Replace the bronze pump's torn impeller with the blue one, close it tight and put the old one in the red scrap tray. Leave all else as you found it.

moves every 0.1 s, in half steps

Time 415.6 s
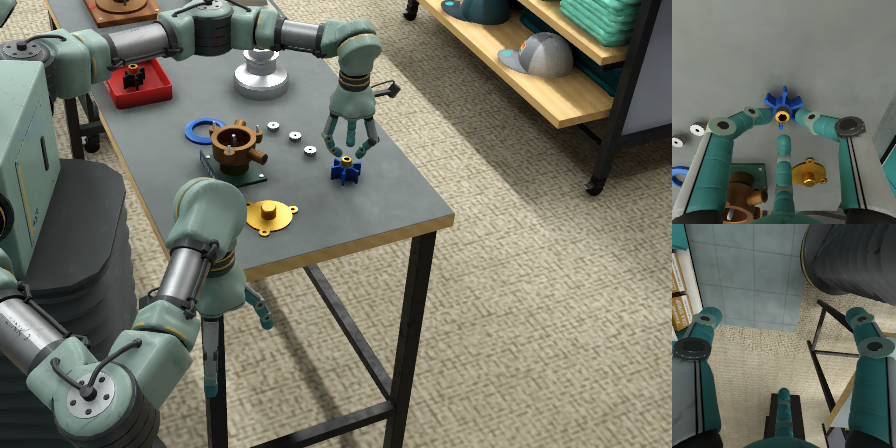C540 R467744471500600500497500600142t500418647i571541647m429541647e444705407 L517774632500600500582500443031t500524646i521488647m479488647e447714641

L493516500
L493526500
L494526499t500497501i496502500m504502500
L496524500t500496501m505503500
L497518498t500496500i495502500
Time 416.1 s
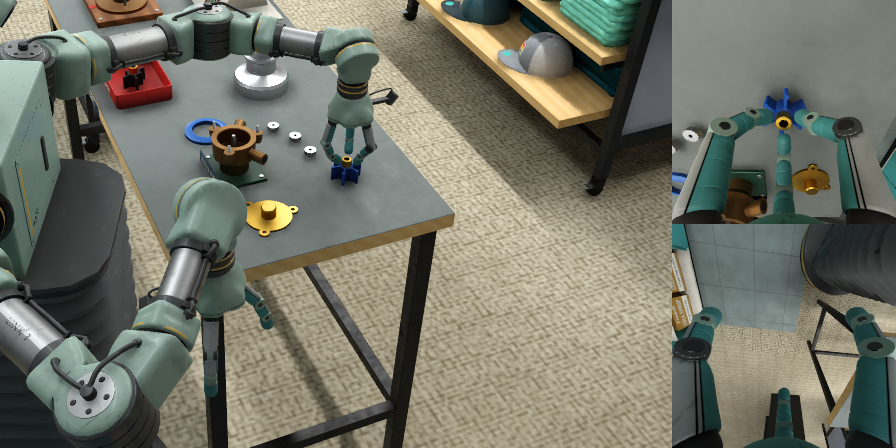C540 R467744471500600500497500600142t500418647i571541647m429541647e444705407 L516778632500600500582500443028t500522647i520489647m481489647e446717641

L498512499500502500500t500494500i495502500m505503500
L498506499t500494500i496503500m505503500
Lt500495500i496503500m505503500
Lt500494500i495503500m500500499
Lt500497498i496502498m505503497
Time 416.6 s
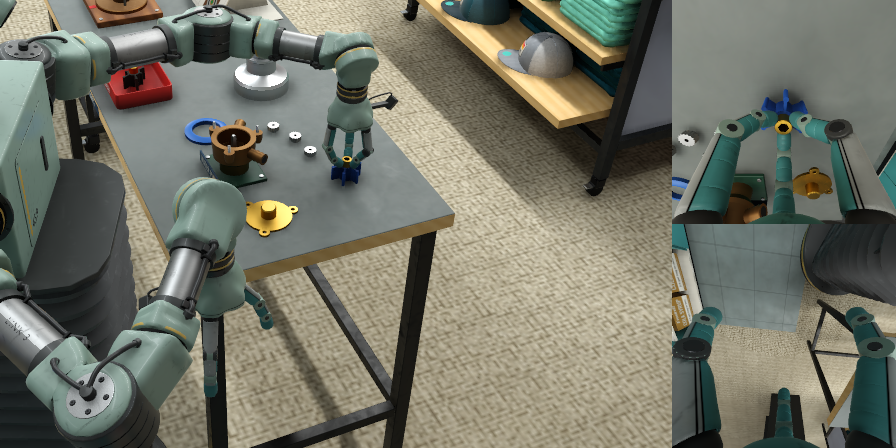C540 R466744471500600500497500600142t500418647i571541647m429541647e444705407 L516780632500600500581500442017t500516647i515492647m486492648e446718641

Lt500493496i491505494m510506494
Lt500490494i486508491m516509491
Lt500493496i491506494m511506494
Li491505496m511506495
hold
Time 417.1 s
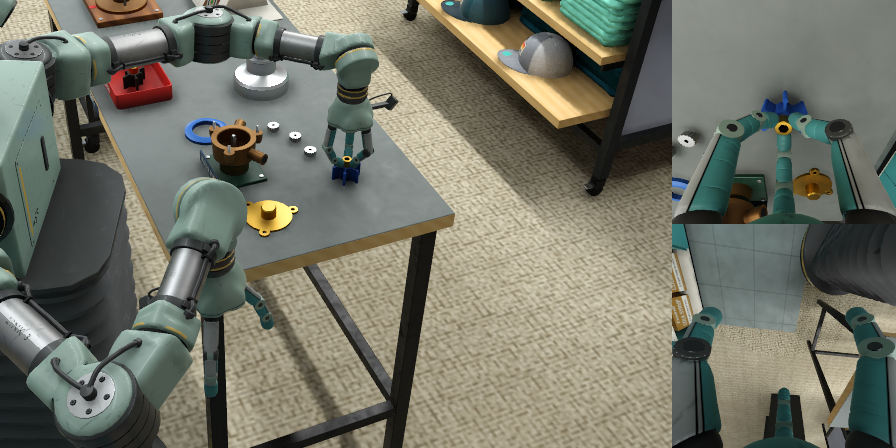C540 R467745471500600500497500600142t500418647i571541647m429541647e444705407 L516781632500600500581500442014t500515646i513492646m487492646e446718641

L497486498t500493497
L496466500
L497434501
L497402501500504500500
L485382498500510500500t500492497i490505495
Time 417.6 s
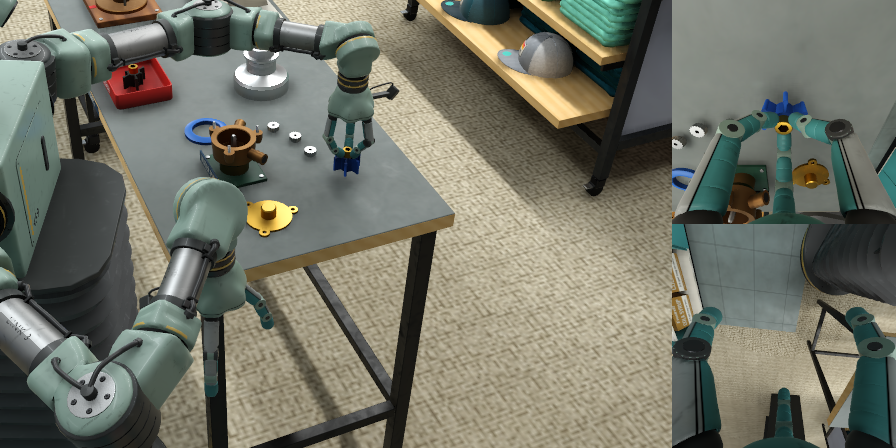C540 R467744471500600500497500600142t500418647i571541647m429541647e444705407 L516773632500600500581500442014t500515646i513492646m487493646e446713641

L464374498500516500500t500491496i489506494m512506494
L431392500500520500500t500490495i488507493m513507493
L400422503500522500500i487508492m514507492
L373456504499522502500e413492575
L362480504499520502500
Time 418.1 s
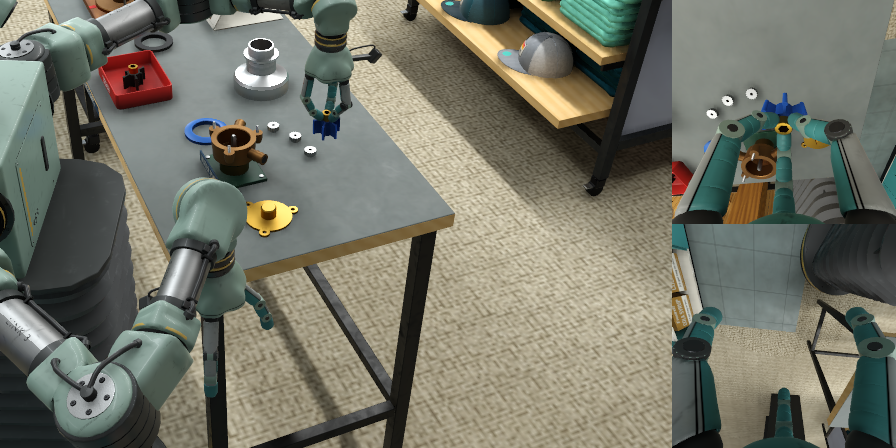C540 R467745471500600500497500600142t500418647i571541647m429541647e444705407 L505753632501600500574500432013t500514646i513493646m487493646e434702652

L358492502499520502500i487507493
L358498502500520500500
L361498501499522502500
L368498501499522502500
L383502500499520502500
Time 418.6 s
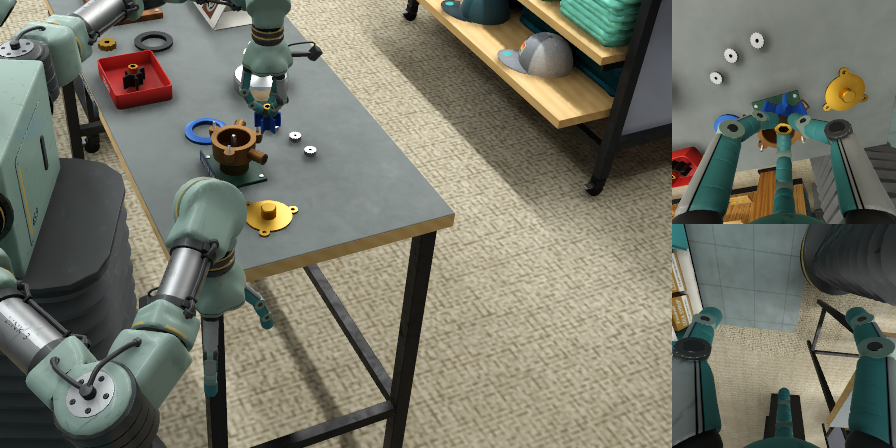C540 R466744471500600500497500600142t500418647i571541647m429541647e444705407 L473752633500600500561500421012t500514646i512493646m487493646e412704666

L401508501499516502500
L428516501499512502500
L456524500
L478524499
hold
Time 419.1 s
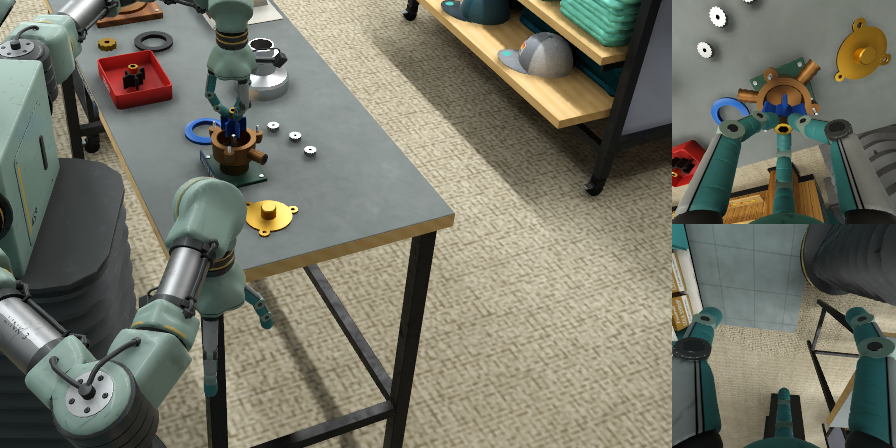C540 R466744471500600500497500600142t500418647i571541647m429541647e444705407 L459756634500600500554500416012t500514646i512493646m487493646e399706670

hold
hold
hold
L499502497501506498500
L502508497501514498500
L501512498
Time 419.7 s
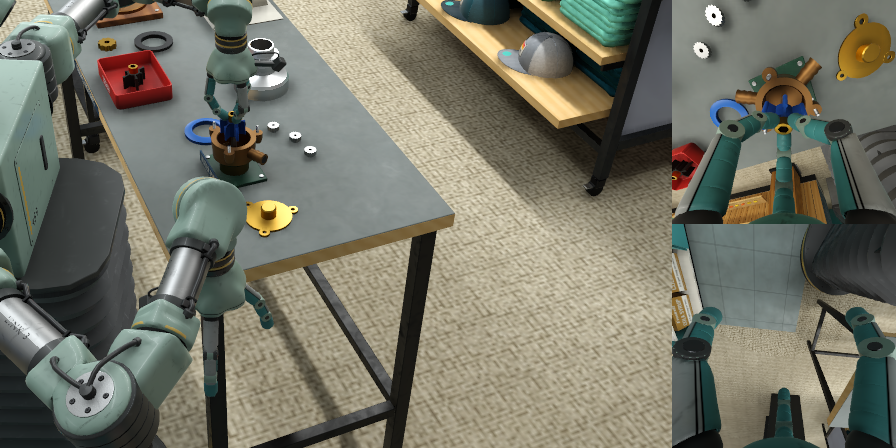C540 R466744471500600500497500600142t500418647i571541647m429541647e444705407 L459758634500600500552500415012t500514646i512493646m487493646e399707670

L501512498
L498512499
L498512499
L497514498
L497518498m512507494
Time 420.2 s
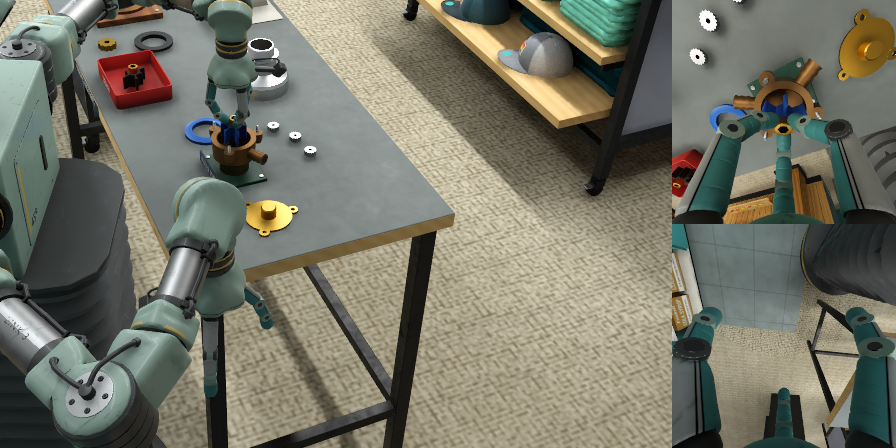C540 R466744471500600500497500600142t500418647i571541647m429541647e444705407 L459760634501600500549500413012t500514646i513493646m488493645e399708670

L498522499
L498526499
hold
L497516501
hold
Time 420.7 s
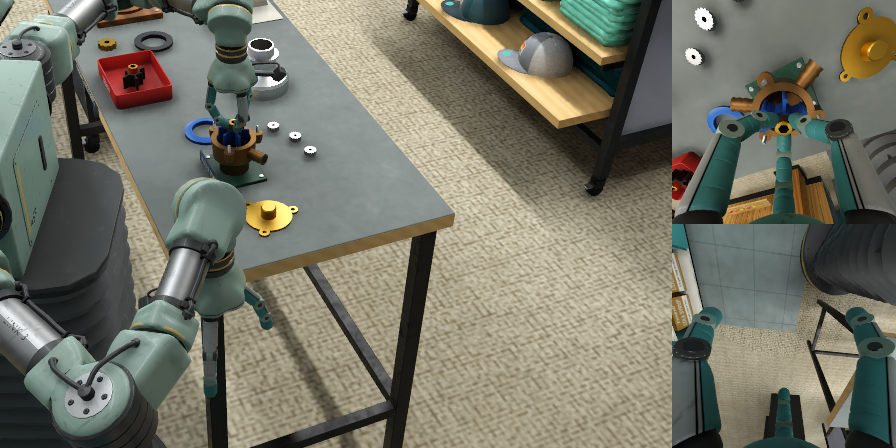C540 R466744471500600500497500600142t500418647i571541647m429541647e444705407 L459762633501600500549500413013t500514646i513493646m487493646e399708670

hold
hold
L497518501
L497524501
L497530501
L497532501
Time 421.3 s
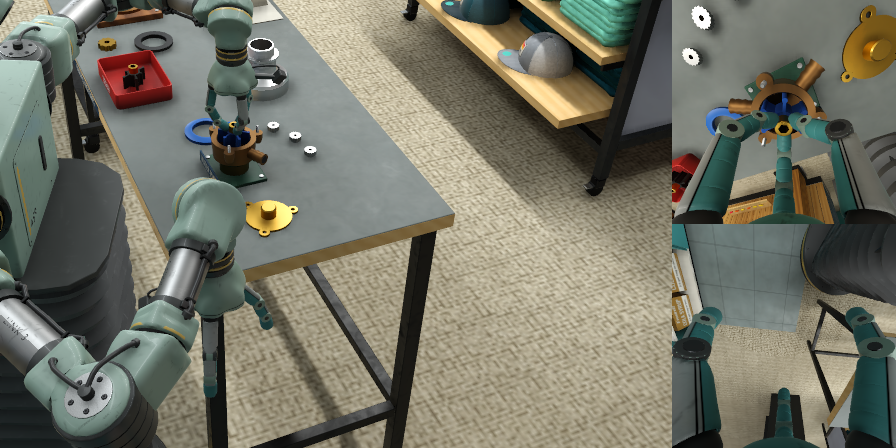C540 R466744471500600500497500600142t500418647i571541647m429541647e444705407 L459764633501600500549500413013t500514646i513492646m487493646e399709670

L497532501
L497532501
L498532499
L498532499
L498528499
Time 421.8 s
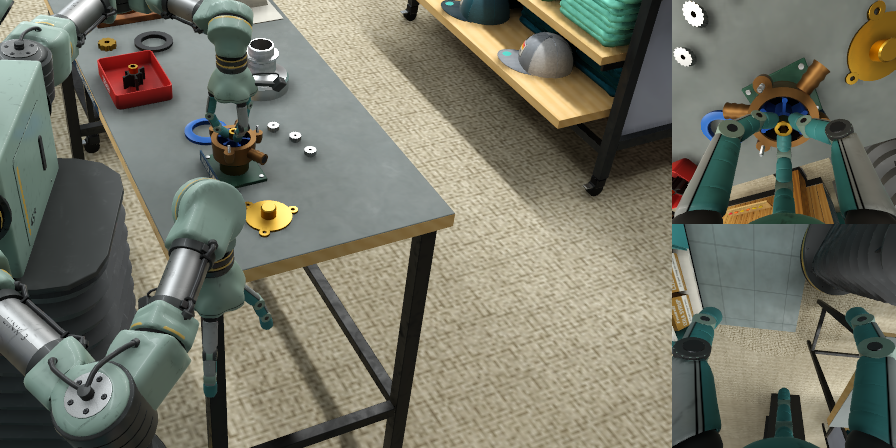C540 R466744471500600500497500600142t500418647i571541647m429541647e444705407 L459768633501600500549500413013t500514646i513492646m487492646e399710670

Lm514508493
hold
hold
L497510501
L497502501t500493497i490506495m511506495
L497498501t500498499i497502499m504502499
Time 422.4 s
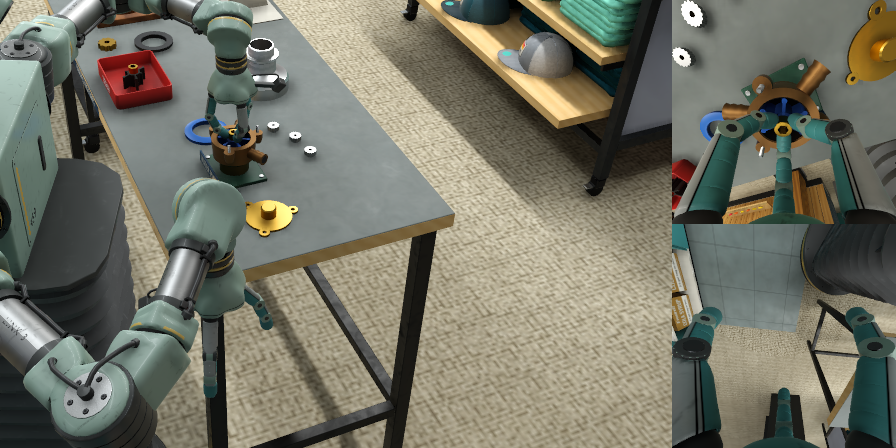C540 R466745471500600500497500600142t500418647i571541647m429541647e444705408 L459768633501600500549500413014t500514646i513492646m486492646e399710670

L498498499t500501500i501500500m500499500
L498496499t500502500i502499500m499499500
L498494499t500503500i503498500m498499500
L498480499t500504500i504498500m497498500
L500464496t500510500i509495500m491495500
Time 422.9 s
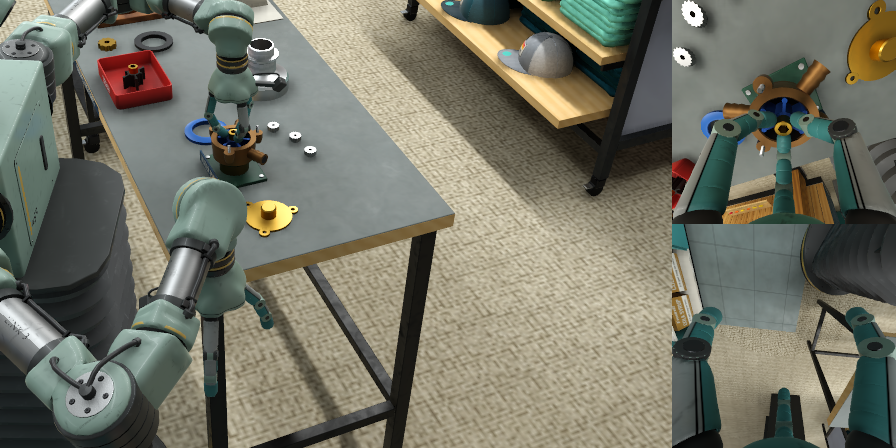C540 R467744471500600500497500600142t500418647i571541647m429541647e444705407 L459768634500600500549500413021t500518646i516490646m483490646e399710670

L510448474500496500500t500510500
L525444445500490500500m494497500
L543456412500482500500t500504501i503499501
L557476388500476500500
L565492374500472500500
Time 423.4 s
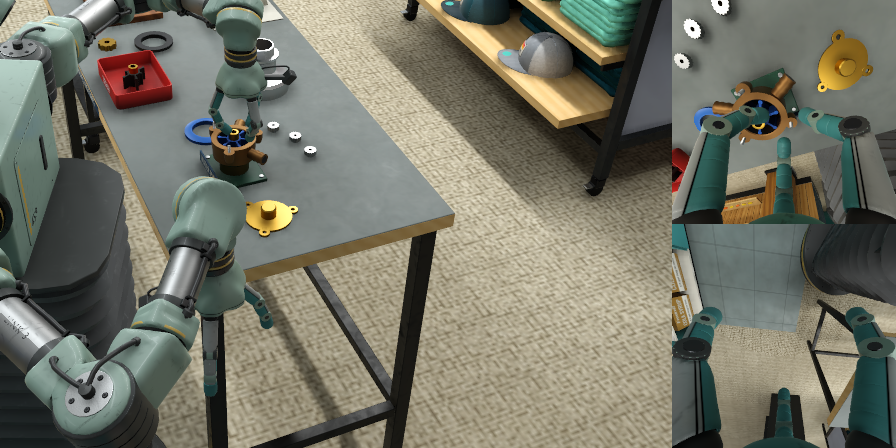C540 R466744471500600500497500600142t500418647i571541647m429541647e444705407 L465759622500600500556500417039t500528647i524486647m476486646e412708666

L564506371500470500500
L558528383500468500500
L548554401500468500500
L531574433498470499500
L516584463498472499500
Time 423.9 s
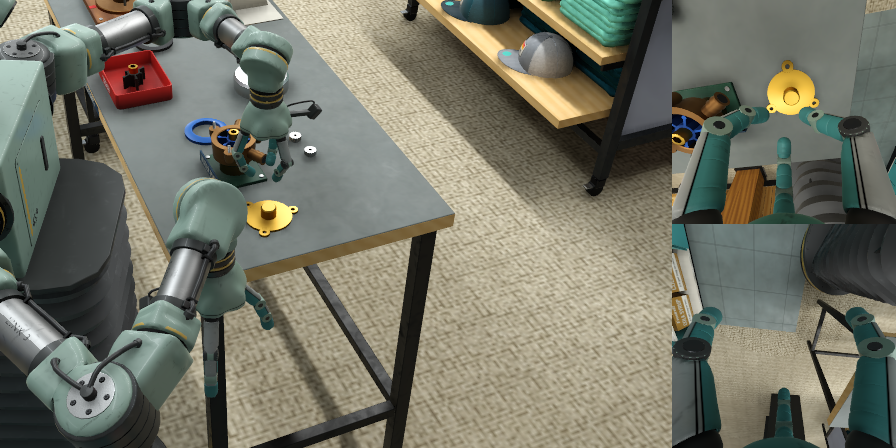C540 R467745471500600500497500600142t500418647i571541647m429541647e444705407 L477766599499600501573501432040t500528647i524486647m476486646e434714653

L505576487499474497500
L499560497499480497500
L497536501
L497518501500494500500
hold
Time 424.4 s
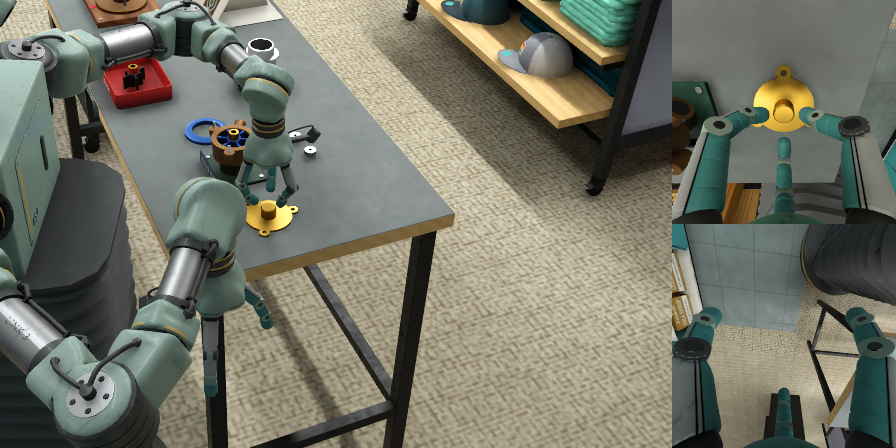C540 R466744471500600500497500600142t500418647i571541647m429541647e444705407 L478778597500600500582500442040t500528647i524486647m476486646e434721652

hold
hold
L497508501
L497520501
L497530501
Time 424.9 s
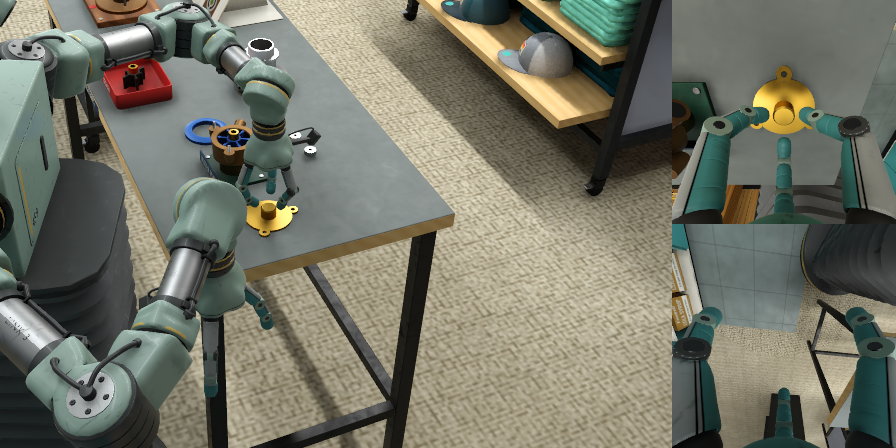C540 R466744471500600500497500600142t500418647i571541647m429541647e444705407 L478779597500600500582500443040t500528647i524486647m476486646e434722652

L497532501t500495500i496503500m503501501
L498528499t500494500i495503500m504502501
L497522501m504502500
L498514499t500494500i495503500m505503500
Lt500494500i495503500m505503500
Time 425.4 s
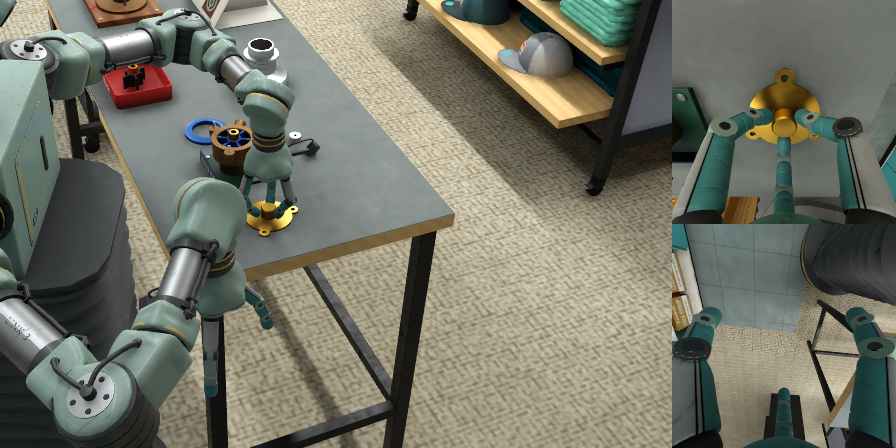C540 R467744471500600500497500600142t500418647i571541647m429541647e444705407 L478786597500600500582500443030t500523647i520489647m479488647e434725651

L498502499t500499500i495503500m505503500
Lt500497498i496502498m503502498
Lt500492496i489506494m509506495
Lt500486494i484509491m515509492
Lt500485494i483510490m517509491
Lt500486494
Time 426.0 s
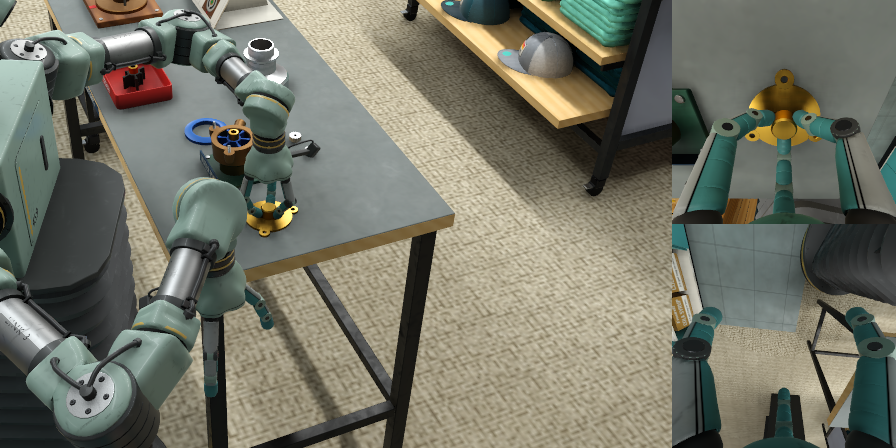C540 R467745471500600500497500600142t500418647i571541647m429541647e444705407 L478786597500600500582500443024t500520646i517490646m482489646e434726651

hold
Lm516510491
L496488500
L496470500
L497440501t500489495i486509493m514508493
L500406500t500487494i485509492m515509492
L495384504i484510491m516509491
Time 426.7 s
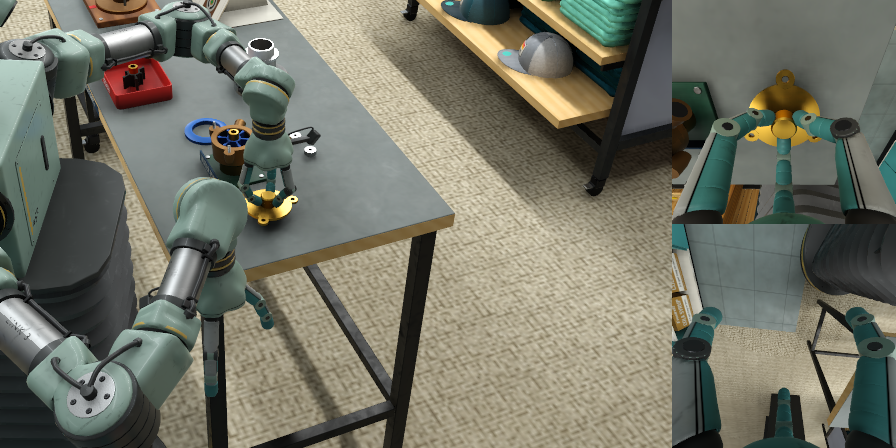C540 R467744471500600500497500600142t500418647i571541647m429541647e444705407 L478777597500600500582500443024t500520646i517490647m482490646e434722652

L489370515
L476380537
L461406568
L446440594
L438470609
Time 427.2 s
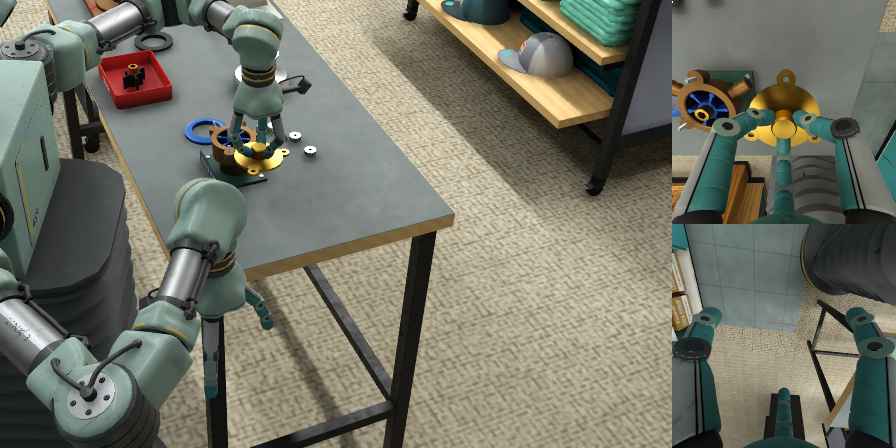C540 R467745471500600500497500600142t500418647i571541647m429541647e444705407 L472757609500600500582500443024t500520646i518491646m483489646e426709658

L438486612
L441494607
L448498595
L454502580i483508491m515510492
L465508558
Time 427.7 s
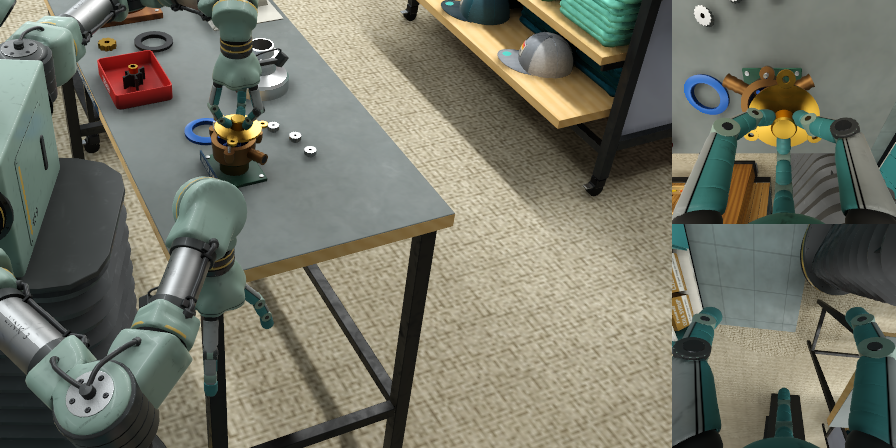C540 R466744471500600500497500600142t500418647i571541647m429541647e444705407 L461757630500600500582500443024t500520646i517490646m482489646e404708669

L476516537
L487516518
L494510506
hold
hold
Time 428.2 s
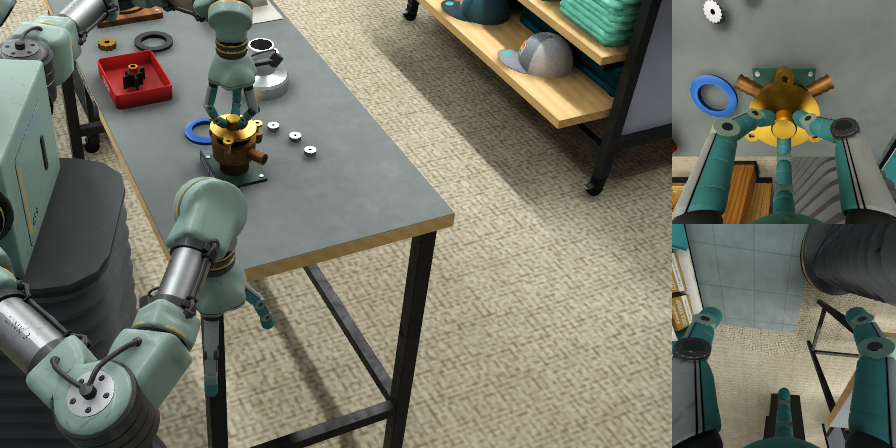C540 R467744471500600500497500600142t500418647i571541647m429541647e444705407 L459760634500600500582500443024t500520646i517490646m482490646e399708670

hold
L498496496500498500500
L499498497500496500500
L499502497
L499506497
L497508498
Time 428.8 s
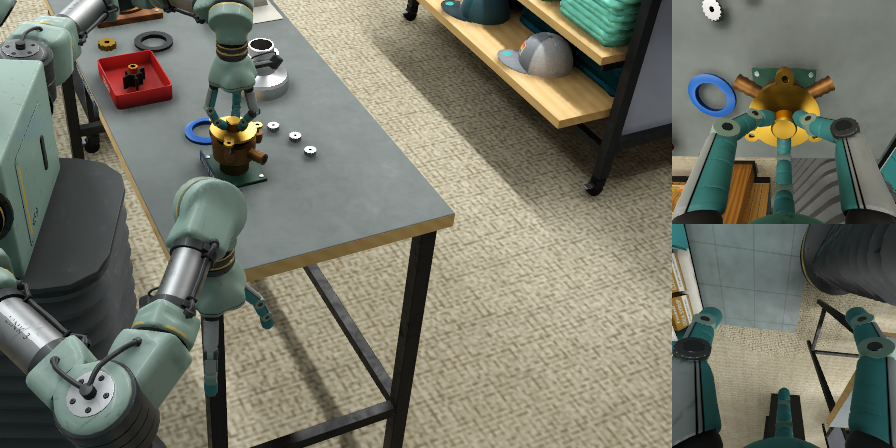C540 R467744471500600500497500600142t500418647i571541647m429541647e444705407 L459762634500600500583500444024t500520646i517490646m482490646e399709670

L497510498
L497512498
L497512498
L498512499
L498510499
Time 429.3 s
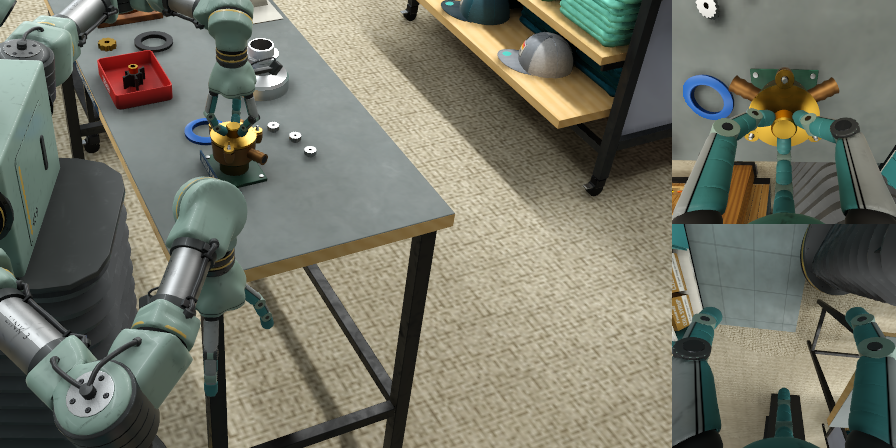C540 R467744471500600500497500600142t500418647i571541647m429541647e444705407 L459765634500600500583500444024t500520646i517490646m482490646e399710670

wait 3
L497500498t500490496i488508494m513508494
Lt500497499i496503498m504503498
L497498498t500501500i501500500m499500500
L498494499t500502500i502499500m498499500
L498484499t500503500i502498500m497498500
L499470502t500504500i503498500m496498500
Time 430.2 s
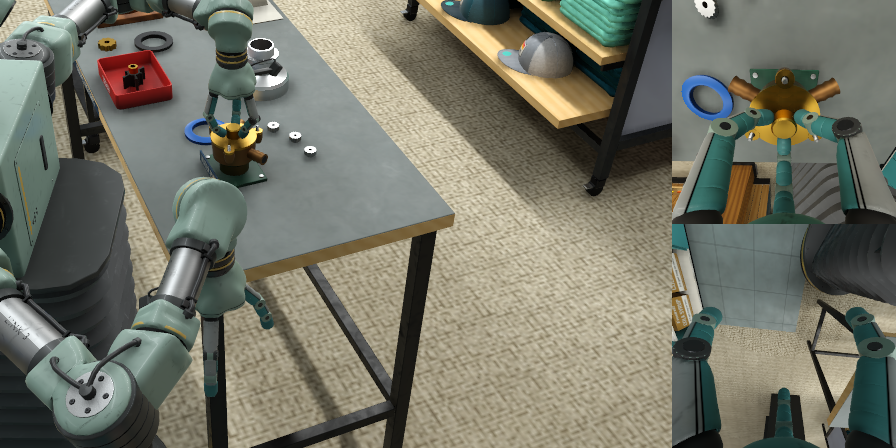C540 R467745471500600500497500600142t500418647i571541647m429541647e444705407 L459765634500600500583500444029t500522647i519489647m480488647e399710670

L508456518500496500500m497498500
L519450543500490500500i503499500
L535462575500482500500t500501500i502499500
L546478597500478500500t500501500
L553492613501476498500
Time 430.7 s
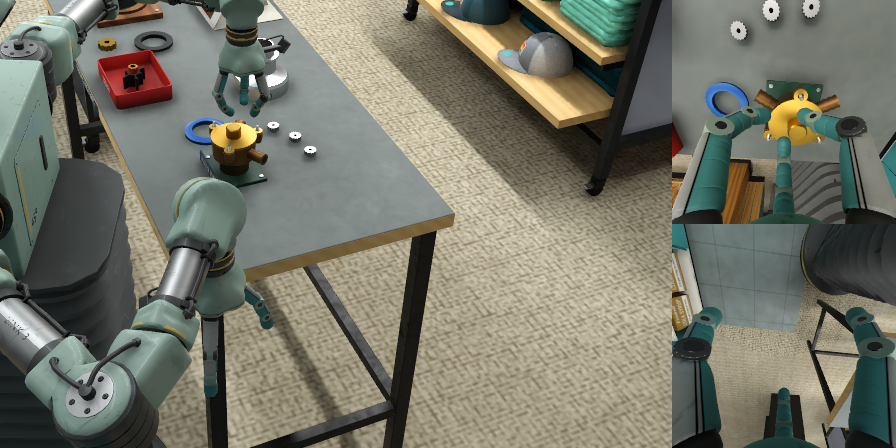C540 R466744471500600500497500600142t500418647i571541647m429541647e444705407 L464758644500600500587500451036t500526647i522487647m477487647e399708670

L554498616501474498500
L552512615501474498500
L548530606503474499500
L537558581502474501500
L525580553503474499500
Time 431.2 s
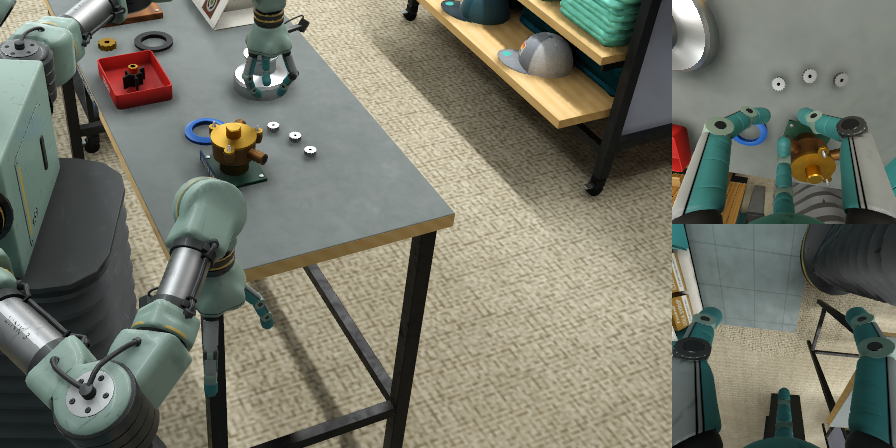C540 R466744471500600500497500600142t500418647i571541647m429541647e444705407 L475762667500600499595500468037t500526647i523487647m477487647e405709669

L513590526501474498500
L503584511501474498500
L499566502501478498500
L498550499501482498500
L499530497
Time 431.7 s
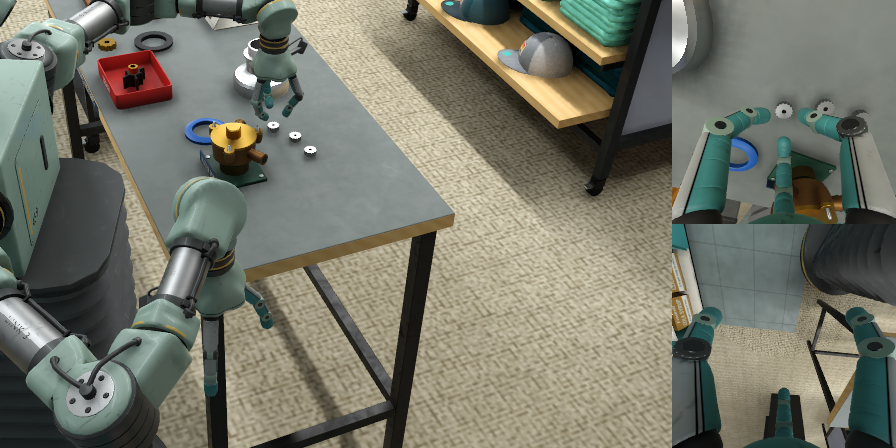C540 R466744471500600500497500600142t500418647i571541647m429541647e444705407 L477779671500600500599500485037t500526647i523487647m477487647e406715668

L499514497
hold
L498498496500500500500
hold
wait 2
L497506498
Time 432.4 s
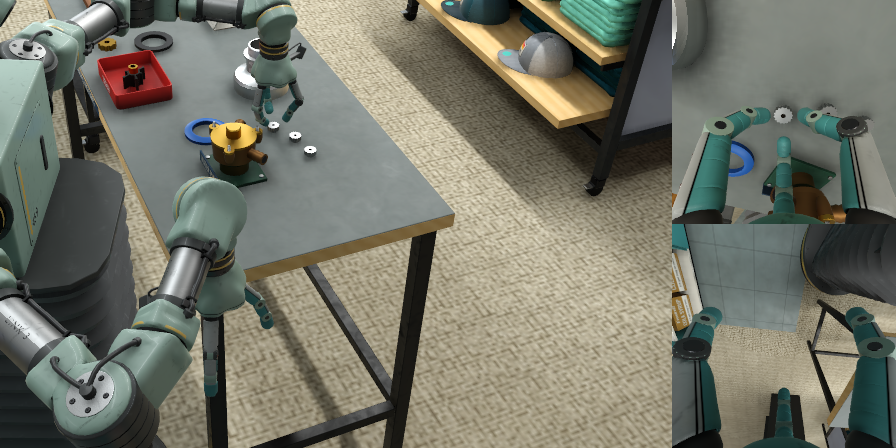C540 R466744471500600500497500600142t500418647i571541647m429541647e444705407 L477781671500600500599500487037t500526647i523487647m477487647e406716668

L495514497
L495522497
L495522497t500495500i496502500m504502500
L497520498i496503500m505503500
L497516498t500495500i496503500
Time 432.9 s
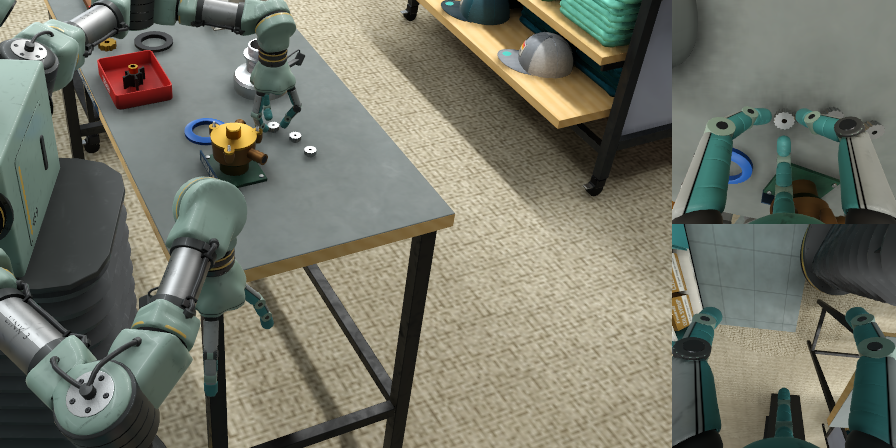C540 R466744471500600500497500600142t500418647i571541647m429541647e444705407 L476786671500600500599500487031t500523647i520488647m479488647e406717668

L499508497t500495500i496503500m505503500
L499504497t500495500i495503500m505503500
Lt500495500m505503500
Lt500500499i500500499m505503500
Lt500497498i496502498m503502498
Lt500493496i491505495m508505495
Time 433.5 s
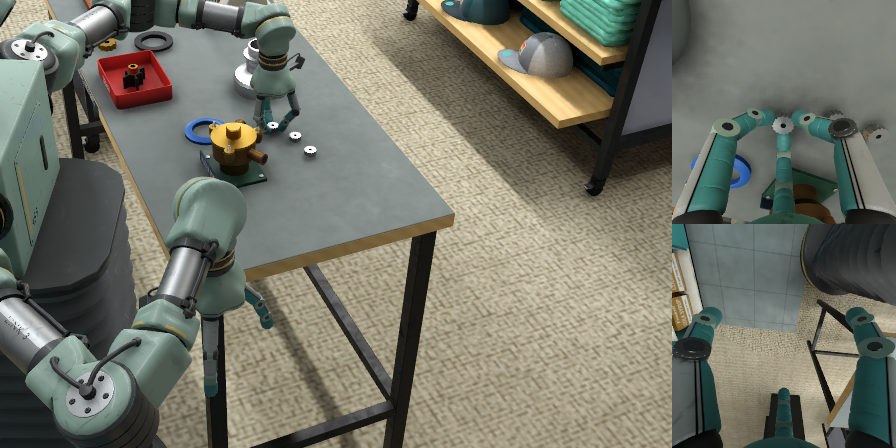C540 R466744471500600500497500600142t500418647i571541647m429541647e444705407 L477787671500600500599500487022t500519647i518490647m485491648e406718667

Lt500490496i488507495m510506494
Lt500491497
hold
hold
L497484498
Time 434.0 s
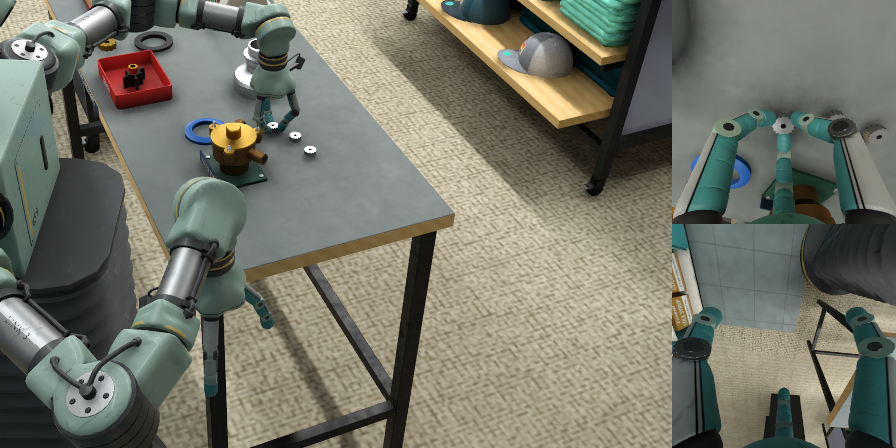C540 R466744471500600500497500600142t500418647i571541647m429541647e444705407 L477788671500600500599500487020t500518647i516490647m485492646e406718667

L498468499500492500500
L498446499500456500500
L498430499500416500500
L494414494500384500500
L490406490500372500500
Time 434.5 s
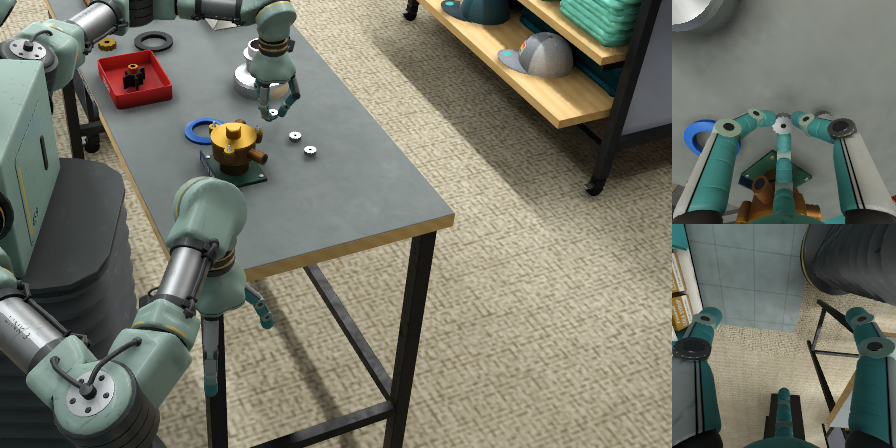C540 R466744471500600500497500600142t500418647i571541647m429541647e444705407 L476777671500600500597500525020t500518647i516490647m485492646e406715668

L479404476500370500500t500490496i488508494m511506494
L467410465500368500500t500489495i486509493m513507493
L453428450500368500500i486509492
L441448439500368500500t500489495
L434470430498370499500
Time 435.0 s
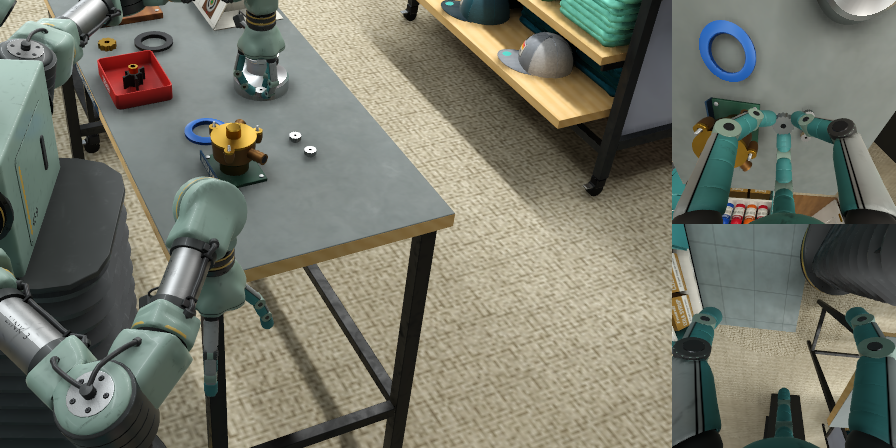C540 R466744471500600500497500600142t500418647i571541647m429541647e444705407 L470761663500600501535499594019t500517647i516491646m486491646e400711670

L432484426498372499500
L433492427497372501500
L436496431497370501500
L441498439497368501500
L447498444498368499500
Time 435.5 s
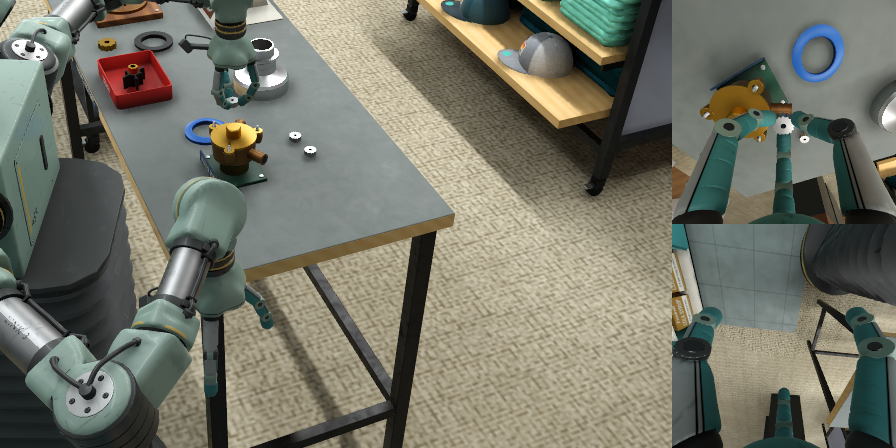C540 R466744471500600500497500600142t500418647i571541647m429541647e444705407 L456759649500600500445500584019t500517647i516491646m486491646e390710672

L453500453498366499500
L463504460500372500500
L473510471499406502500
L483514481499448502500
L492510491
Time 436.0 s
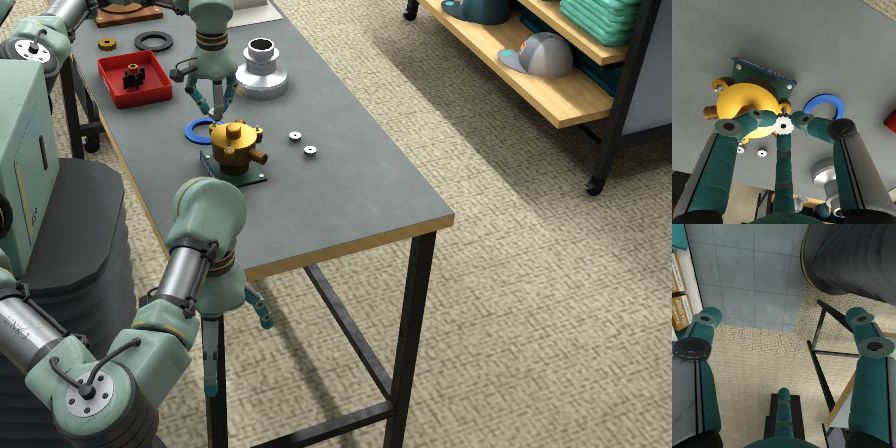C540 R466744471500600500497500600142t500418647i571541647m429541647e444705407 L449761642500600501403500523019t500517647i516491646m486491646e386710672

Lt500492496i490507495m509505495
L497500498
hold
Lm509506496
hold
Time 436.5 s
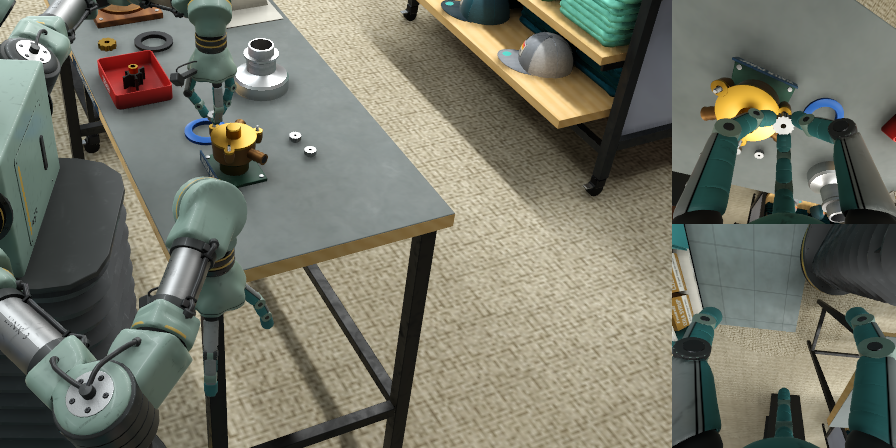C540 R466744471500600500497500600142t500418647i571541647m429541647e444705407 L448762641500600500402500519019t500518646i517491647m485491646e386710672

L498498499
L497502501
L497504501
L497506501
L498508499
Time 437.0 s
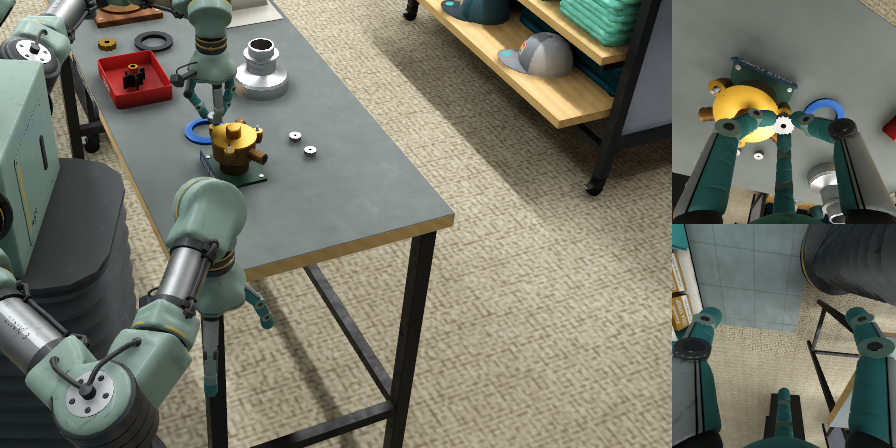C540 R466744471500600500497500600142t500418647i571541647m429541647e444705407 L448763641500600500402500519020t500518646i516491647m485492647e386710672

L498508499
L498508499
L498506499
L498506499499522497500
L498502499501568498500
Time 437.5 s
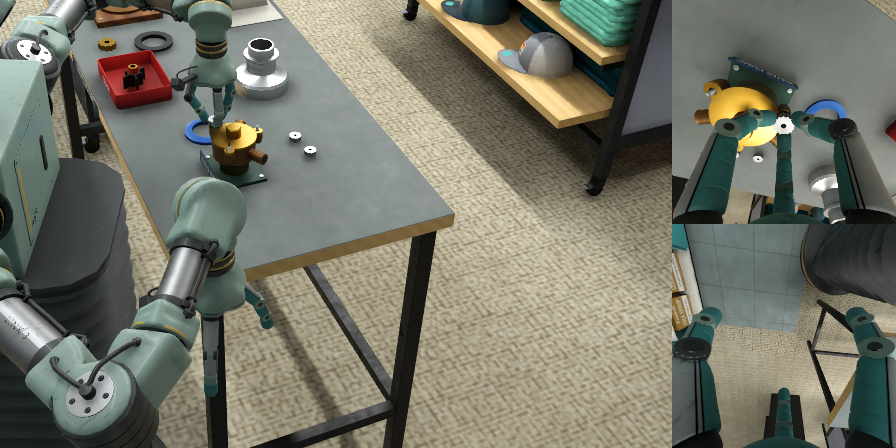C540 R466744471500600500497500600142t500418647i571541647m429541647e444705407 L448765641500600500402500519020t500518646i516491647m485492647e386710672

L498500499500612500500
L499500497502640501500t500490496i489508494m511505494
L498500499500650500500i488509494m513506494
L498500499500652500500t500488495i487509493m514507493
L497498498500654500500
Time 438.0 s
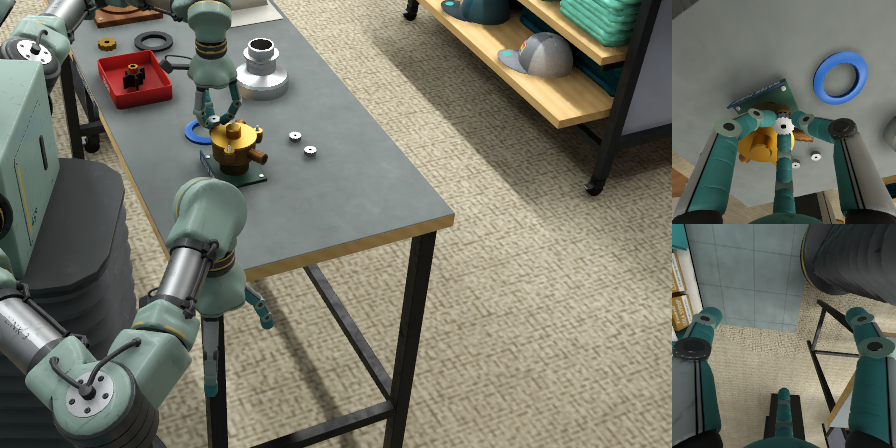C540 R467744471500600500497500600142t500418647i571541647m429541647e444705407 L449765641500600500459500591019t500517646i516491646m485492647e385710672

L497498498503654499500
L498498499503654499500
L498500499502652501500
L498500499500652500500
L498500499500652500500
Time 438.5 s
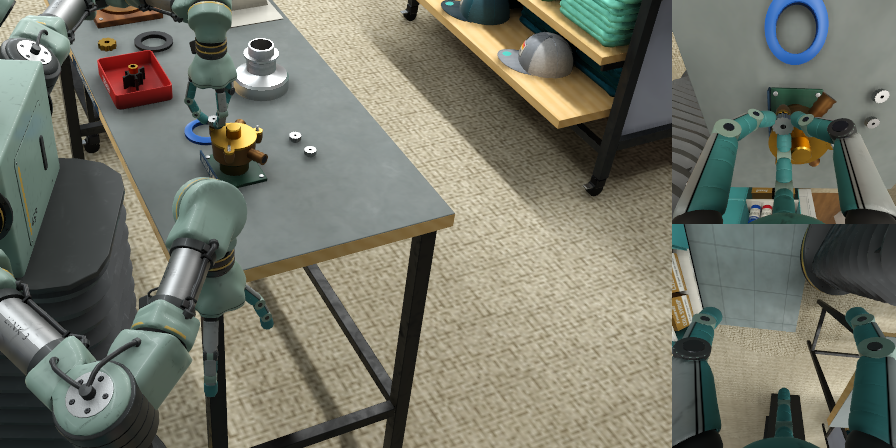C540 R466744471500600500497500600142t500418647i571541647m429541647e444705407 L449765641500600500563500577019t500517646i516490646m485492647e386710672

L497498501500652500500
L497498501503652499500
L497498501503654499500
L497500501501654498500t500489495i487511493m515507492
L497500501500654500500
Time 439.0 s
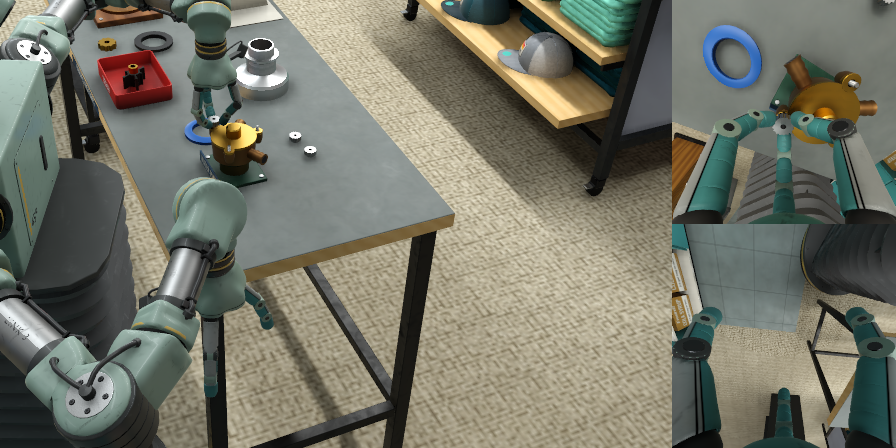C540 R466744471500600500497500600142t500418647i571541647m429541647e444705407 L448765641500600500597500477019t500517646i516490646m485492647e385710672

L499500502500652500500
L499498502502652501500
L499498502503652499500
L500498500501652498500
L500498500500652500500
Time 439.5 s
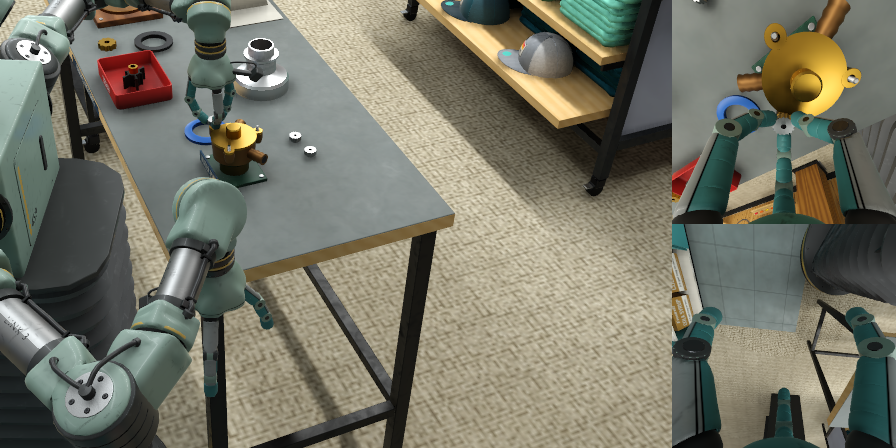C540 R466744471500600500497500600142t500418647i571541647m429541647e444705407 L448765641500600500534500406019t500517646i516491646m485492647e385710672

L500498500500654500500
L500500500500654500500
L500498500501654498500
L500498500501652498500
L500498500501630498500
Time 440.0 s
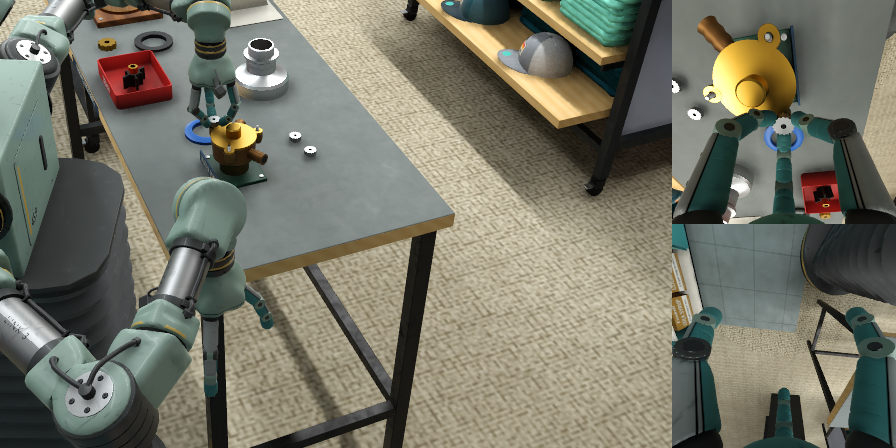C540 R466744471500600500497500600142t500418647i571541647m429541647e444705407 L448765641500600500431500428019t500517646i516491647m485492647e385710673

L501498498502584501500
hold
L499498497500512500500
hold
hold
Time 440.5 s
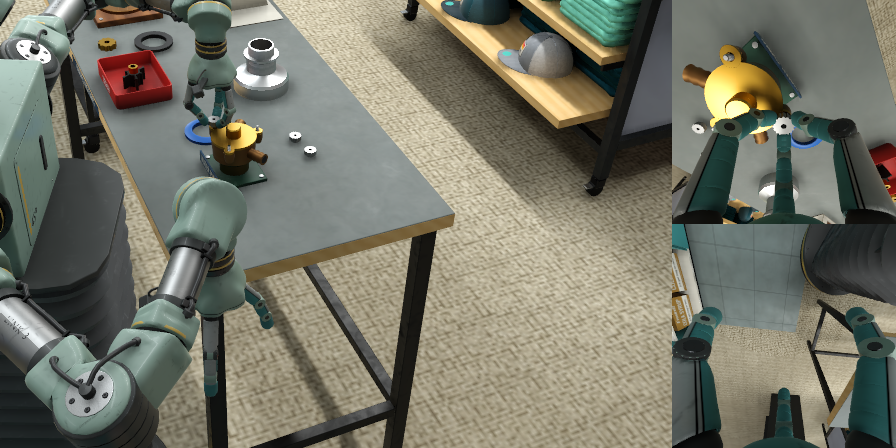C540 R466744471500600500497500600142t500418647i571541647m429541647e444705407 L448765641500600500405500468019t500518646i516492647m485492646e385710673

hold
Lt500491496i489507494m511506494
L499496497501492498500t500497499i496503498m504502498
L499494497500450500500t500501500i501500500m499500500
L499492497500402500500t500502500i502499500m499499500
L498492496500364500500t500503500i503498500m498498500
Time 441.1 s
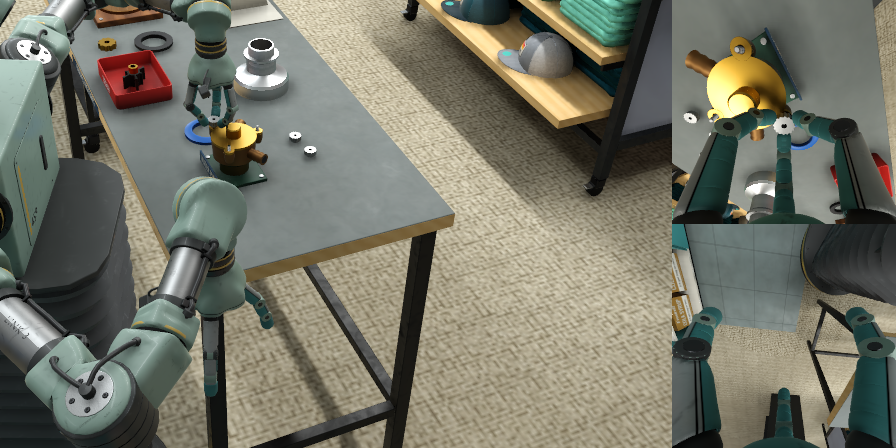C540 R466744471500600500497500600142t500418647i571541647m429541647e444705407 L448765641500600500415500447023t500520647i518491647m484490647e385710672

L498494496500350500500
L498496496500346500500m499500499
L497496498500346500500
L497496498500346500500
L498496499498346499500
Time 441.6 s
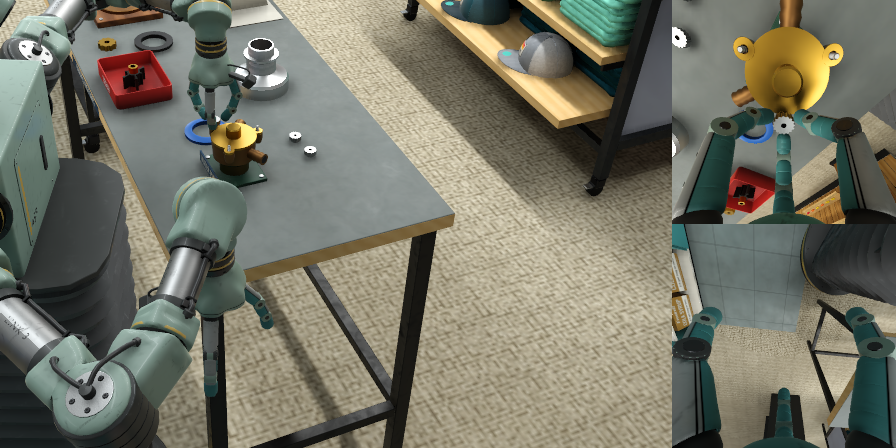C540 R466744471500600500497500600142t500418647i571541647m429541647e444705407 L448764641500600500497500400027t500522647i520490647m482489646e386710672

L498498499498346499500m499500501
L498498499500344500500i499500500
L498498499500344500500
L497498498500344500500
L498498499500346500500
